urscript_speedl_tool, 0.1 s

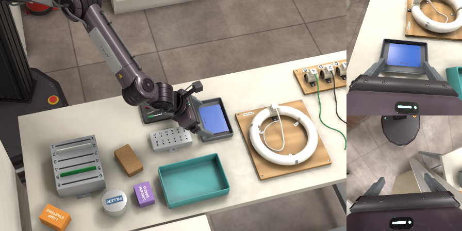R -703 1133 912, 0 100 0, 100 0 -9, 110. L 119 1368 880, 62 77 16, 25 0 -97, 106. Base. Camera 1395, 2 84 55, 100 -2 0

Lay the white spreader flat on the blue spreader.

speedl(in_tool([0.000, 0.000, 0.000, 0.00, 0.00, 0.00]), a=5) # right
rq_move(0) # right
speedl(in_tool([0.044, -0.001, -0.054, -0.04, 0.04, -0.04]), a=5) # left
rq_move(1) # left
set_base([0.000, 0.000, 0.00])
